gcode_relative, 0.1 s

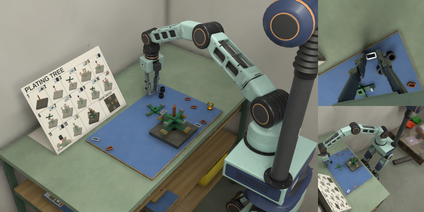R 673 -168 38, 0 0 -100, -26 -97 0, 29. Base. Camera -315 1052 1156, 48 -62 -61, -79 -61 0

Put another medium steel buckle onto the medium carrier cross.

G91 G1 X-6.7 Y3.3 Z14.4 A0.0 B0.0 C-2.0 S23.1
